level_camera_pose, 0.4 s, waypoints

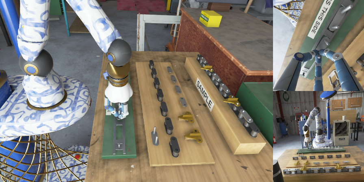R -40 479 492, 0 100 7, 100 0 7, 3, tips 0 -9 147, 9 5 147, -8 4 146. Base. Camera 533, 3 60 80, 100 -5 0
R490620373500600507600500507003t500500500i500500500m500500500 B500500500

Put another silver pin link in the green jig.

R490621373499600510600501508000t500506497i492496496m507496496
